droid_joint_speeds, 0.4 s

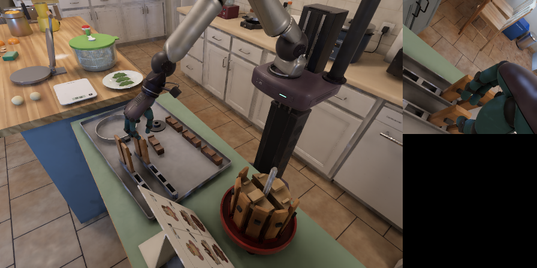R joints 20 47 14 87 1 12 -20, 672 -72 1039, -1 -1 -100, 100 8 -1, 23, tips 15 28 124, 24 65 126, 6 66 126, -10 40 66, -21 39 59. Torso joints 831. Base. Camera 852 494 1536, -46 -60 -66, -81 58 4

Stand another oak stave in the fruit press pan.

[0.01, 0.00, 0.01, 0.00, 0.01, 0.00, -0.02, 0.76, 0.000, 0.000, 0.000, 0.000, 0.000, 0.000, 0.000, 0.000, 0.000, 0.000, 0.000, 0.000, 0.000, 0.000, 0.000, 0.000, 0.000, 0.000, 0.000]
